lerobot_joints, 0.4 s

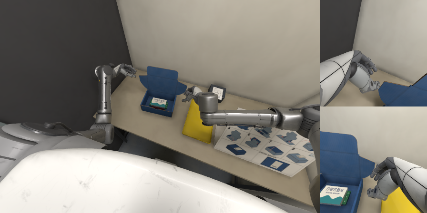R joints 61 45 -93 122 6 -67 134, 576 -12 960, 14 47 -87, 98 -19 5, 34, tips 14 25 134, 25 76 135, 6 76 136, -11 75 131. L joints 16 17 23 103 49 -72 33, 669 378 983, 32 -75 -58, -92 -39 0, 30, tips 15 -28 134, 25 -74 135, 6 -74 135, -11 -74 131. Torso joints 813. Base. Head 16 57. Camera 123 20 1499, 53 16 -84, 28 -96 0
{"right_j1.pos": 61.2, "right_j2.pos": 45.1, "right_j3.pos": -93.2, "right_j4.pos": 122.0, "right_j5.pos": 6.3, "right_j6.pos": -67.2, "right_j7.pos": 134.3, "right_grip.pos": 33, "right_thumb_x.pos": 14.4, "right_thumb_y.pos": 25.0, "right_thumb_z.pos": 133.9, "right_index_x.pos": 25.2, "right_index_y.pos": 75.5, "right_index_z.pos": 135.3, "right_middle_x.pos": 6.5, "right_middle_y.pos": 75.6, "right_middle_z.pos": 135.5, "right_ring_x.pos": -11.1, "right_ring_y.pos": 75.2, "right_ring_z.pos": 131.2, "left_j1.pos": 16.2, "left_j2.pos": 17.2, "left_j3.pos": 22.9, "left_j4.pos": 103.1, "left_j5.pos": 48.5, "left_j6.pos": -71.8, "left_j7.pos": 33.1, "left_grip.pos": 29, "left_thumb_x.pos": 14.8, "left_thumb_y.pos": -27.8, "left_thumb_z.pos": 133.9, "left_index_x.pos": 24.9, "left_index_y.pos": -73.8, "left_index_z.pos": 135.4, "left_middle_x.pos": 6.4, "left_middle_y.pos": -73.6, "left_middle_z.pos": 135.2, "left_ring_x.pos": -10.9, "left_ring_y.pos": -74.3, "left_ring_z.pos": 130.9, "t1.pos": 812.9, "forward.pos": 0.0, "left.pos": 0.0, "turn_left.pos": 0.0, "pan.pos": 16.5, "tilt.pos": 56.5}

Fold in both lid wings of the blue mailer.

{"right_j1.pos": 47.9, "right_j2.pos": 51.6, "right_j3.pos": -81.6, "right_j4.pos": 115.9, "right_j5.pos": -8.5, "right_j6.pos": -49.7, "right_j7.pos": 148.4, "right_grip.pos": 31, "right_thumb_x.pos": 14.5, "right_thumb_y.pos": 24.7, "right_thumb_z.pos": 133.7, "right_index_x.pos": 25.2, "right_index_y.pos": 73.7, "right_index_z.pos": 135.4, "right_middle_x.pos": 6.4, "right_middle_y.pos": 73.8, "right_middle_z.pos": 135.5, "right_ring_x.pos": -11.1, "right_ring_y.pos": 74.3, "right_ring_z.pos": 131.2, "left_j1.pos": 16.2, "left_j2.pos": 17.2, "left_j3.pos": 22.8, "left_j4.pos": 103.0, "left_j5.pos": 48.4, "left_j6.pos": -71.7, "left_j7.pos": 33.0, "left_grip.pos": 29, "left_thumb_x.pos": 14.6, "left_thumb_y.pos": -27.5, "left_thumb_z.pos": 133.9, "left_index_x.pos": 25.0, "left_index_y.pos": -73.5, "left_index_z.pos": 135.4, "left_middle_x.pos": 6.5, "left_middle_y.pos": -73.2, "left_middle_z.pos": 134.8, "left_ring_x.pos": -10.9, "left_ring_y.pos": -74.2, "left_ring_z.pos": 131.0, "t1.pos": 813.7, "forward.pos": -0.2, "left.pos": 0.0, "turn_left.pos": 0.0, "pan.pos": 16.5, "tilt.pos": 56.5}
